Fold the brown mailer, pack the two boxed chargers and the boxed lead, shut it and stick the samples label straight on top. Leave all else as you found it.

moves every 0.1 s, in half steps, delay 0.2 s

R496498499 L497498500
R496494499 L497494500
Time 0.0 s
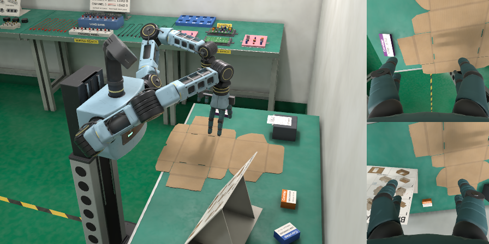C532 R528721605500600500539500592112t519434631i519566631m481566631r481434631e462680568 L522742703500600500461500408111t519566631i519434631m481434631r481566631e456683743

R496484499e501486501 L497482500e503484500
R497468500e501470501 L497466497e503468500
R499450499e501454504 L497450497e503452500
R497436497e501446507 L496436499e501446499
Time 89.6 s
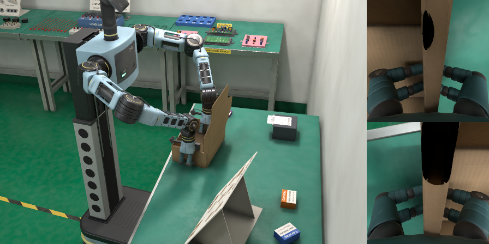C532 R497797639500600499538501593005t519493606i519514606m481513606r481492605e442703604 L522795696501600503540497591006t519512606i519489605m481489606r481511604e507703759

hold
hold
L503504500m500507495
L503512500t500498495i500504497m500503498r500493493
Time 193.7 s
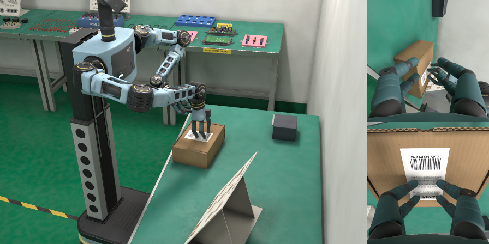C532 R514773666513599494539500592033t518474630i519524630m481526631r481474631e451700619 L499766712574534442532406487035t519526631i519474631m481475631r481526631e489712804

R455508517
R462508513
R469504509i500502501
R479496504t500498501i500503501m500501500r500499500 L499500499
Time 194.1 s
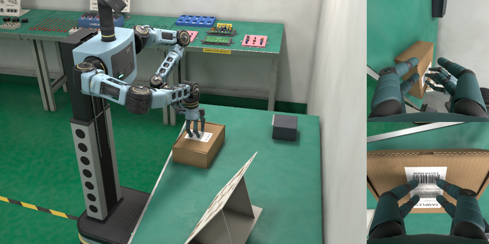C532 R506773669513599494539500592033t518474630i519524630m481526631r481474631e450700617 L500766713575533442531406487035t519526631i519474631m481475631r481526631e488712805

R486478503t500495501i500506501m500505500r500495500
R489432503503500503500t500482501i500519501m500518501r500482501
R484386504503500506500t500479500i500522500m500522500r500478500e498446490
R475356509504500510500r500482500e497432489 Le500500500
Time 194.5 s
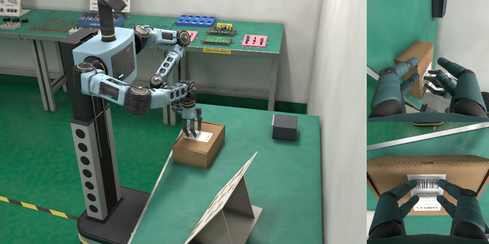C532 R503771670513599495539500592040t518471631i519528631m481528631r481472631e449700615 L500766713575533442531406487035t519526631i519474631m481475631r481526631e488712805

R470352510503500511500e496432493
R475390509e497452497
Ri500502500
hold
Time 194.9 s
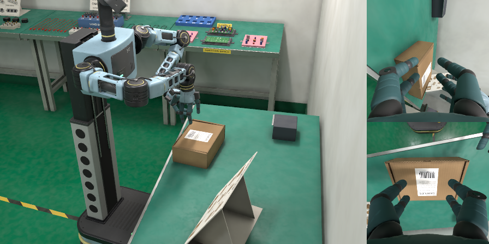C532 R500750671509600497540500592079t518452631i519547631m481547631r481452631e448691613 L500766713575533442531406487035t519526631i519474631m481475631r481526631e488712805

hold
R496496499501500501500
hold
hold
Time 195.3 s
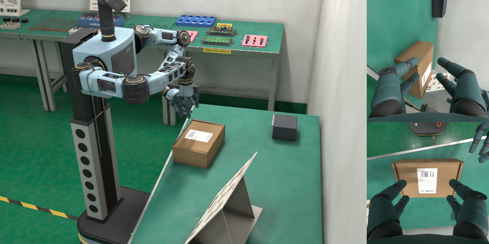C532 R499745672507600497540500592080t518452631i519548631m481548631r481452631e448688613 L500766713575533442531406487035t519526631i519474631m481475631r481526631e488712805

R497500500
hold
L496498499
hold
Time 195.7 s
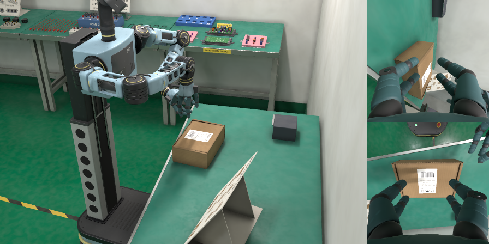C532 R499745672507600497540500592081t518452631i519548631m481548631r481452631e448688613 L500766713575533442531406487035t519526631i519474631m481475631r481526631e488712805

hold
hold
hold
hold
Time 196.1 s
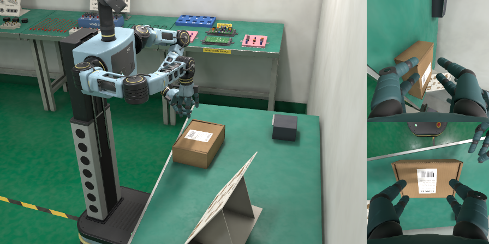C532 R499745672507600497540500592081t518452631i519548631m481548631r481452631e448688613 L499766713575533442531406487035t519526631i519474631m481475631r481526631e488712805

done
